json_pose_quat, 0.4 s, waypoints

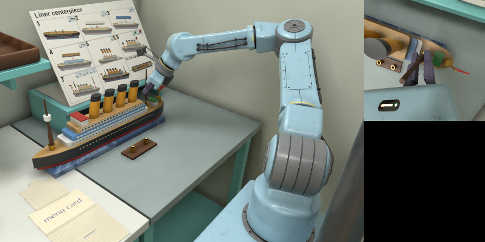R 617 -150 130, 50 27 -82, 48 -88 0, 11. Camera -53 577 571, 50 -71 -49, -79 -61 6
{"arm": {"position": [0.617, -0.150, 0.130], "rotation": [0.074, -0.924, -0.237, -0.292], "gripper": 0.011}}

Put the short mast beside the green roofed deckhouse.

{"arm": {"position": [0.618, -0.152, 0.124], "gripper": 0.000}}
